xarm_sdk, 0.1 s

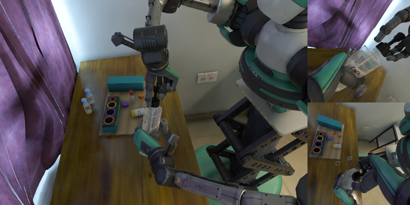R 449 -14 1059, 27 24 -93, -65 -67 -36, 52, tips 15 13 124, 23 80 125, 6 80 125, -10 41 65, -22 40 58. L 463 -18 945, -48 -81 -33, -84 54 -11, 10, tips 16 -24 123, 24 -53 124, 4 -45 121, -13 -49 121, -28 -67 109. Base. Camera 548 428 1508, -15 -68 -72, -96 27 -6
right.set_servo_cartesian([449.2, -14.2, 1058.8, -159.1, -1.6, -44.8])
right.set_gripper_position(461)
right.move_thumb(14.7, 13.1, 123.9)
right.move_index(23.1, 80.1, 125.3)
right.move_middle(6.2, 80.1, 125.4)
right.move_ring(-9.7, 40.9, 65.0)
right.move_little(-21.7, 39.7, 58.2)
left.set_servo_cartesian([462.7, -17.8, 945.1, -161.0, -69.5, -140.5])
left.set_gripper_position(88)
left.move_thumb(15.9, -24.0, 123.2)
left.move_index(23.6, -52.9, 124.3)
left.move_middle(4.5, -45.0, 121.0)
left.move_ring(-12.7, -49.3, 121.5)
left.move_little(-27.9, -66.7, 109.4)
base.move(0.0, 0.0, 0.0)

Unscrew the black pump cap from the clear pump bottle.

right.set_servo_cartesian([443.5, -20.1, 1078.4, -159.1, -1.6, -44.9])
right.set_gripper_position(463)
right.move_thumb(14.6, 13.3, 123.9)
right.move_index(23.1, 80.2, 125.3)
right.move_middle(6.3, 79.8, 125.3)
right.move_ring(-9.7, 40.1, 65.2)
right.move_little(-21.7, 39.7, 59.0)
left.set_servo_cartesian([462.4, -17.8, 945.4, -161.1, -69.3, -140.4])
left.set_gripper_position(0)
left.move_thumb(18.2, -40.2, 120.0)
left.move_index(20.5, -43.7, 121.3)
left.move_middle(4.5, -41.0, 118.8)
left.move_ring(-12.6, -47.2, 120.4)
left.move_little(-27.8, -65.2, 109.4)
base.move(0.0, 0.1, 0.0)
